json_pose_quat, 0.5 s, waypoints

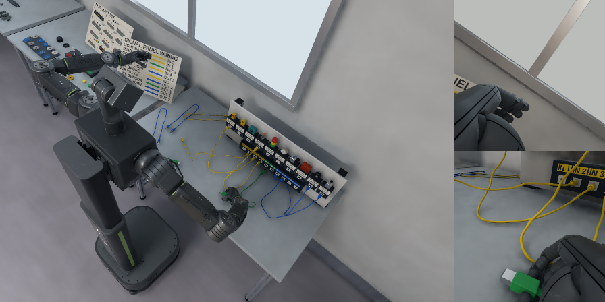R 396 -313 -2, -18 55 -81, 95 32 0, 4, tips 15 26 90, 16 49 92, 6 37 54, -8 33 50, -18 33 45. L 507 402 386, 55 -79 -26, -82 -57 0, 81, tips 13 10 103, 18 -89 104, 3 -90 105, -11 -90 102, -24 -88 86. Base. Camera -277 -697 1390, 51 32 -79, 66 -74 13
{"right": {"position": [0.396, -0.313, -0.002], "rotation": [0.247, -0.555, -0.774, -0.179], "gripper": 0.004, "thumb": [0.015, 0.026, 0.090], "index": [0.016, 0.049, 0.092], "middle": [0.006, 0.037, 0.054], "ring": [-0.008, 0.033, 0.050], "little": [-0.018, 0.033, 0.045]}, "left": {"position": [0.507, 0.402, 0.386], "rotation": [0.282, 0.704, -0.367, 0.539], "gripper": 0.081, "thumb": [0.013, 0.010, 0.103], "index": [0.018, -0.089, 0.104], "middle": [0.003, -0.090, 0.105], "ring": [-0.011, -0.090, 0.102], "little": [-0.024, -0.088, 0.086]}, "base": [0.000, 0.000, 0.000]}

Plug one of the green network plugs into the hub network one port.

{"right": {"position": [0.396, -0.316, 0.025], "rotation": [0.252, -0.556, -0.771, -0.180], "gripper": 0.000, "thumb": [0.016, 0.038, 0.085], "index": [0.018, 0.037, 0.085], "middle": [0.006, 0.038, 0.053], "ring": [-0.008, 0.035, 0.047], "little": [-0.018, 0.034, 0.044]}, "left": {"position": [0.507, 0.402, 0.385]}}
